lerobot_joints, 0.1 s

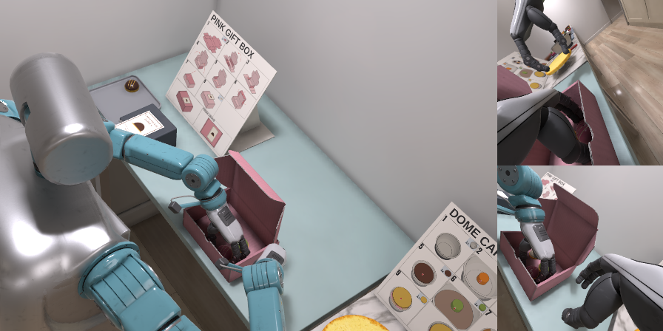R joints 22 75 -30 136 48 -51 49, 412 -244 116, 3 22 -97, 97 24 8, 50, tips 15 14 124, 21 79 125, 4 79 125. L joints 59 7 -72 84 59 -59 -15, 436 -108 20, 0 -1 -100, -16 99 -1, 53, tips 15 -11 124, 22 -79 125, 4 -80 125. Torso joints 291. Base. Camera -227 -692 1319, 51 43 -74, 73 -67 11
{"right_j1.pos": 21.6, "right_j2.pos": 75.2, "right_j3.pos": -30.0, "right_j4.pos": 136.1, "right_j5.pos": 47.8, "right_j6.pos": -51.0, "right_j7.pos": 49.0, "right_grip.pos": 52, "right_thumb_x.pos": 15.4, "right_thumb_y.pos": 14.5, "right_thumb_z.pos": 123.9, "right_index_x.pos": 21.0, "right_index_y.pos": 78.9, "right_index_z.pos": 125.1, "right_middle_x.pos": 4.1, "right_middle_y.pos": 79.3, "right_middle_z.pos": 125.5, "left_j1.pos": 58.5, "left_j2.pos": 7.1, "left_j3.pos": -71.5, "left_j4.pos": 83.7, "left_j5.pos": 58.9, "left_j6.pos": -59.0, "left_j7.pos": -15.1, "left_grip.pos": 56, "left_thumb_x.pos": 14.9, "left_thumb_y.pos": -11.0, "left_thumb_z.pos": 124.5, "left_index_x.pos": 21.5, "left_index_y.pos": -79.2, "left_index_z.pos": 125.2, "left_middle_x.pos": 4.2, "left_middle_y.pos": -79.5, "left_middle_z.pos": 125.5, "t1.pos": 291.0, "forward.pos": 0.0, "left.pos": 0.0, "turn_left.pos": 0.0}

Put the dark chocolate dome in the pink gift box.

{"right_j1.pos": 21.6, "right_j2.pos": 75.2, "right_j3.pos": -30.1, "right_j4.pos": 136.1, "right_j5.pos": 47.7, "right_j6.pos": -50.9, "right_j7.pos": 49.0, "right_grip.pos": 52, "right_thumb_x.pos": 15.5, "right_thumb_y.pos": 14.2, "right_thumb_z.pos": 123.9, "right_index_x.pos": 20.9, "right_index_y.pos": 79.1, "right_index_z.pos": 125.1, "right_middle_x.pos": 4.1, "right_middle_y.pos": 79.1, "right_middle_z.pos": 125.6, "left_j1.pos": 58.5, "left_j2.pos": 7.1, "left_j3.pos": -71.5, "left_j4.pos": 83.8, "left_j5.pos": 58.9, "left_j6.pos": -59.0, "left_j7.pos": -15.1, "left_grip.pos": 55, "left_thumb_x.pos": 14.8, "left_thumb_y.pos": -12.3, "left_thumb_z.pos": 124.3, "left_index_x.pos": 21.5, "left_index_y.pos": -80.5, "left_index_z.pos": 125.2, "left_middle_x.pos": 4.3, "left_middle_y.pos": -80.9, "left_middle_z.pos": 125.4, "t1.pos": 291.2, "forward.pos": 0.1, "left.pos": 0.2, "turn_left.pos": 0.0}
